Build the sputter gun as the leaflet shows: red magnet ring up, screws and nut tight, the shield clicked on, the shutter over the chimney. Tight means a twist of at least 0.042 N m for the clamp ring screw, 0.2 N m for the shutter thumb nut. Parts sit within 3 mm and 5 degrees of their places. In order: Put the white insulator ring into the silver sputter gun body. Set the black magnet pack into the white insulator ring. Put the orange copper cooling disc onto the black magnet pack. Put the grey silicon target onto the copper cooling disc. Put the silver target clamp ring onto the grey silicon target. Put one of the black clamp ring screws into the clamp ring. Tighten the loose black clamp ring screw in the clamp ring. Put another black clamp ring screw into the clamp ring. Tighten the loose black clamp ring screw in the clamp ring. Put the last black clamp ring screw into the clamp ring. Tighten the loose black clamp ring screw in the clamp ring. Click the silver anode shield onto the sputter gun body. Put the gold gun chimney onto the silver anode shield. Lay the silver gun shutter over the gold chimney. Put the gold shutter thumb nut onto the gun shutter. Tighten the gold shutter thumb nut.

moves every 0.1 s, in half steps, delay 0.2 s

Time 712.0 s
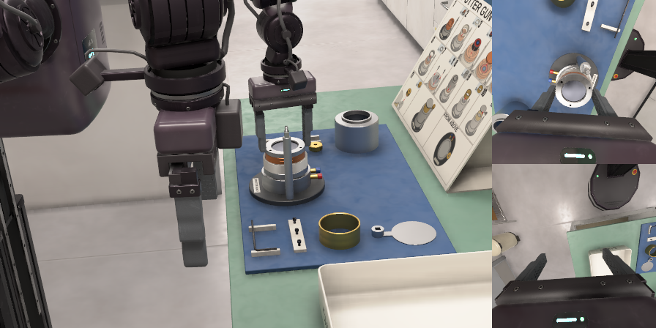C527 R482598403500600500503500600110e407514412 L505650556499600499402499480070e481551620

hold
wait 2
L498496502
L498486502
L496474499500494500500
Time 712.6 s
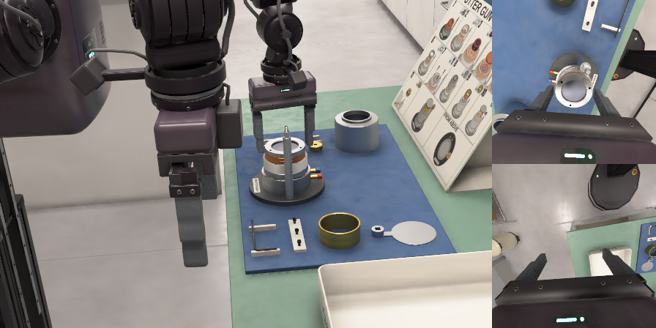C527 R482598403500600500503500600110e407514412 L505650556500600499402500480078e481551620

L485468487500472500500
L470468474500448500500
L459482462500424500500
L453496453500404502500e523508464
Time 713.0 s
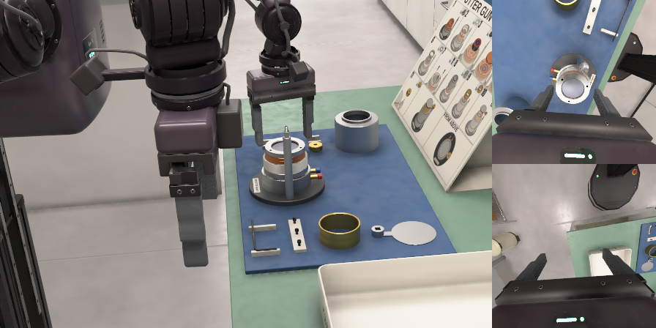C527 R482598403500600500503500600110e407514412 L504646555500600499404500471078e480549620

L458504448500396502500e527510457
L470506447500392500500e528514453
L486508448500392500500e525490439
L505508450500392500500e520476436
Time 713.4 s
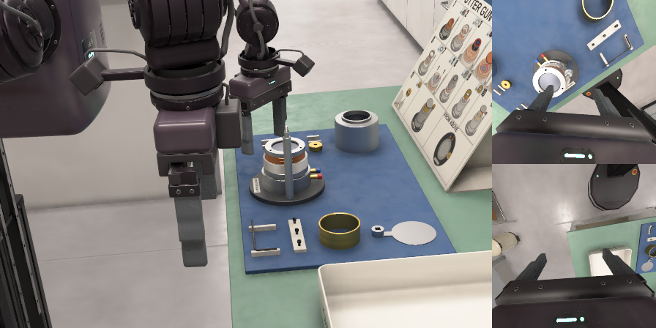C527 R482598403500600500503500600110e407514412 L495644545500600500444499417078e485550614

L524508452500390500500e520498444
L538512452500392500500e521512446
L545526455500400500500e519512447
L544540459500410500500e518528445
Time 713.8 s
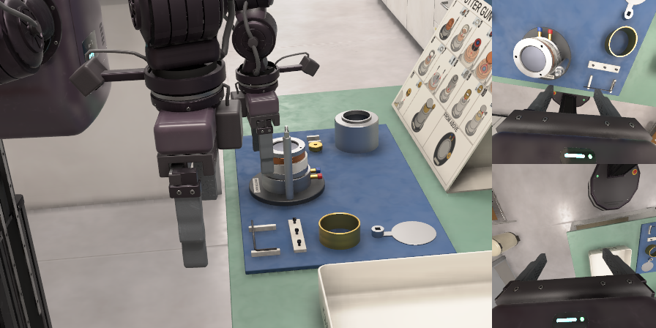C527 R482598402500600500503500600110e407514412 L496646533500600500525500403078e490549601

L533552472500434498500e515544460
L519558485500462498500e511542475
L507548496498482498500
L500532500
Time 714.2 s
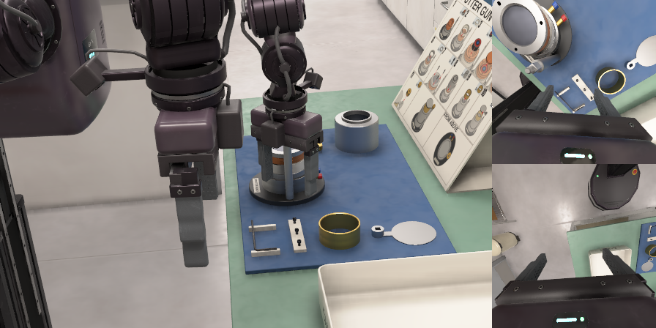C527 R482598402500600500503500600110e407514412 L506655524500600500580501440078e494555590

L498516502
L497504503500500500500
hold
hold
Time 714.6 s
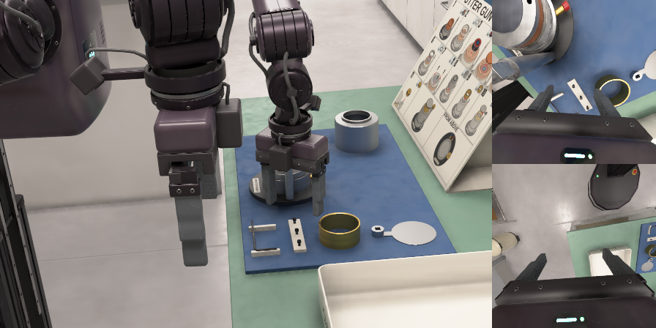C527 R482598403500600500503500600110e407514412 L507663523500600499584500446078e495560588

L498498502500500500460
L498498502500500500460
L498498502500500500460
L498498500500500500460
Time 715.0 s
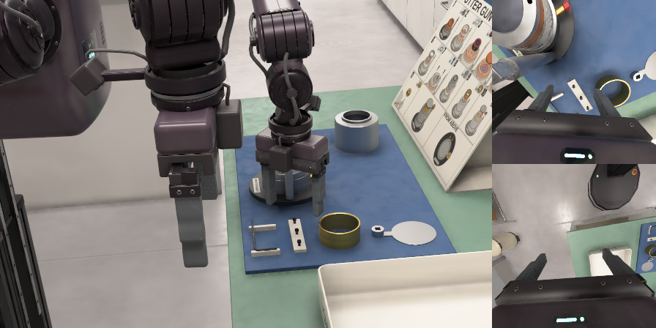C527 R482598403500600500503500600110e407514412 L507663523500600500585500447078e495560588

L498500500500500500460
L498500502500500498470
hold
hold
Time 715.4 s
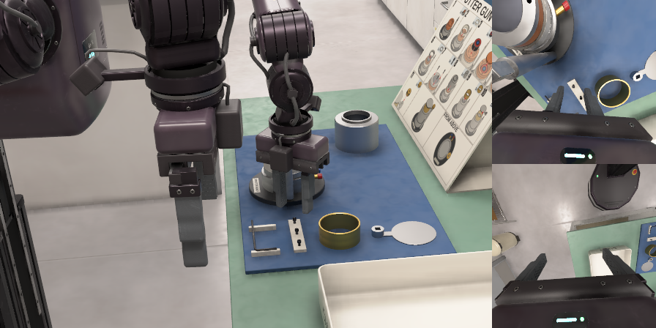C527 R482598403500600500503500600110e407514412 L507663523500600500584500447033e495560588

hold
L496504501
L496510501
L498516502
L498520502500502500500
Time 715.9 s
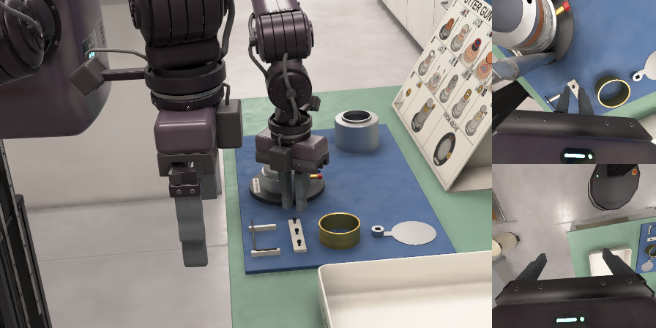C527 R482598403500600500503500600110e407514412 L507663523500600500585500447016e495560588

L496520501
L496514501
hold
L498500502
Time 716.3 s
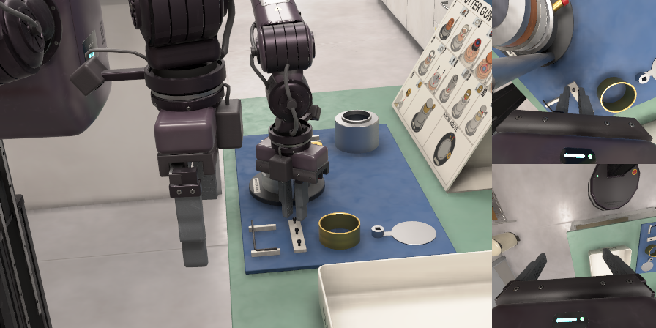C527 R482598403500600500503500600110e407514412 L507667523500600500584500446016e495563587

hold
hold
L498498502500500500484
hold
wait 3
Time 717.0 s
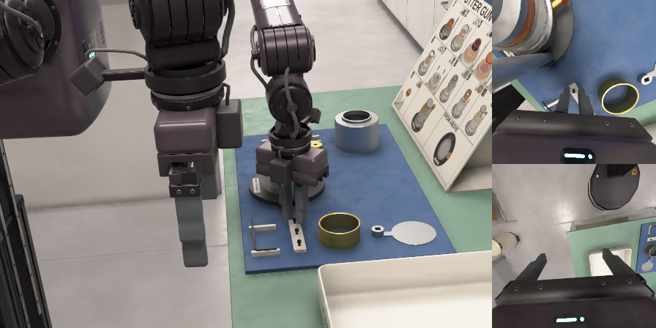C527 R482598403500600500503500600110e407514412 L507668523500600500584500446015e495563587

hold
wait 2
L498494500
L498484500
L497466503500498500500
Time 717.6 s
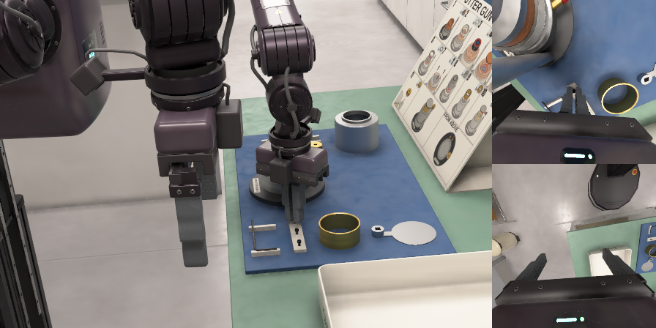C527 R482598403500600500503500600110e407514412 L507668523500600500584500446005e495563587

L495444505500492500500
L487432513500476500500
L475426526500452500500e489458533
L466434539500428502500e485450540
